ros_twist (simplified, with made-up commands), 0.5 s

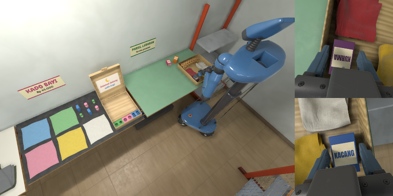R 344 -233 917, 43 -1 -90, 0 -100 0, 64. L 340 75 943, 51 0 -86, 0 -100 0, 62. Base. Camera -338 1358 2323, 43 -33 -84, -54 -84 5

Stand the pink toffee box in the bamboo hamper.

right_twist: {linear: {x: 0.003, y: 0.000, z: 0.021}, angular: {x: 0.00, y: 0.00, z: 0.00}}
right_gripper: {position: 0.065}
left_twist: {linear: {x: 0.012, y: 0.002, z: 0.022}, angular: {x: 0.00, y: 0.01, z: -0.02}}
left_gripper: {position: 0.065}
cmd_vel: {linear: {x: 0.000, y: 0.000}, angular: {z: 0.000}}
